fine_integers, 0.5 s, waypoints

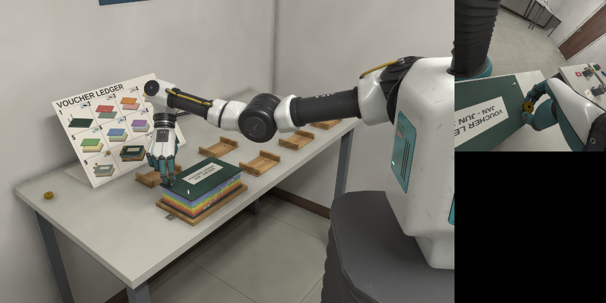R 569 -347 104, 0 0 -100, -6 100 0, 20, tips 15 29 124, 24 64 125, 7 65 125, -11 43 56, -22 42 51. Base. Camera 295 556 651, 11 -89 -45, -99 -11 -2
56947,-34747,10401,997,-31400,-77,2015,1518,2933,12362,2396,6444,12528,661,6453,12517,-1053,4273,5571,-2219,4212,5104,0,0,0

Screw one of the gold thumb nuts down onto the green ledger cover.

56813,-34668,9743,994,-31397,-77,599,1623,4370,11952,2262,5634,12307,628,5811,12250,-983,4220,5626,-2177,4216,5116,68,-62,1
